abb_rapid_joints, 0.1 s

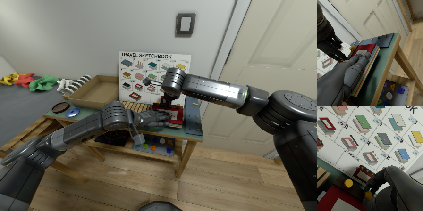R joints 102 18 -86 90 55 -86 82, 596 -12 879, 1 4 -100, 99 -14 0, 11, tips 15 33 124, 24 59 125, 5 59 125, -10 40 59, -21 39 54. L joints 66 41 -57 126 54 -72 26, 453 56 831, 9 -8 -99, -67 73 -12, 30, tips 56 -104 75, 27 -143 96, 4 -154 102, -18 -145 98, -40 -123 85. Torso joints 172. Base. Head 4 33. Camera 171 7 1257, 73 6 -68, 7 -100 -1
T_ROB_R: MoveAbsJ [101.6,17.6,-86.1,90.2,55.0,-86.0,81.6], vmax, fine, tool0;
T_ROB_R: g_MoveTo 10.8;
T_ROB_R: Set_thumb [15.0,33.3,123.9];
T_ROB_R: Set_index [24.1,59.1,125.3];
T_ROB_R: Set_middle [5.5,59.2,124.9];
T_ROB_R: Set_ring [-9.5,40.1,59.4];
T_ROB_R: Set_little [-20.9,39.3,54.0];
T_ROB_L: MoveAbsJ [66.4,40.8,-56.7,125.9,54.4,-72.4,26.1], vmax, fine, tool0;
T_ROB_L: g_MoveTo 30.1;
T_ROB_L: Set_thumb [55.9,-103.5,74.9];
T_ROB_L: Set_index [27.1,-143.3,96.5];
T_ROB_L: Set_middle [4.2,-153.9,101.5];
T_ROB_L: Set_ring [-18.0,-145.0,97.6];
T_ROB_L: Set_little [-39.7,-122.7,85.0];
Set_torso [172.0];
Set_base [0.0,0.0,0.0];
Set_head [3.9,32.7];

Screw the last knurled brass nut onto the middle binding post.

T_ROB_R: MoveAbsJ [102.1,7.7,-86.5,78.8,56.3,-103.2,105.5], vmax, fine, tool0;
T_ROB_R: g_MoveTo 0.0;
T_ROB_R: Set_thumb [15.0,35.3,123.4];
T_ROB_R: Set_index [24.1,58.6,124.8];
T_ROB_R: Set_middle [5.5,58.7,124.4];
T_ROB_R: Set_ring [-9.5,40.1,60.8];
T_ROB_R: Set_little [-20.4,39.3,54.5];
T_ROB_L: MoveAbsJ [67.2,39.8,-57.9,123.9,56.0,-74.8,25.7], vmax, fine, tool0;
T_ROB_L: g_MoveTo 14.7;
T_ROB_L: Set_thumb [56.0,-103.9,75.2];
T_ROB_L: Set_index [27.2,-143.2,96.5];
T_ROB_L: Set_middle [5.0,-132.9,119.4];
T_ROB_L: Set_ring [-17.9,-144.4,98.2];
T_ROB_L: Set_little [-40.0,-122.0,85.6];
Set_torso [172.9];
Set_base [0.0,-0.1,0.0];
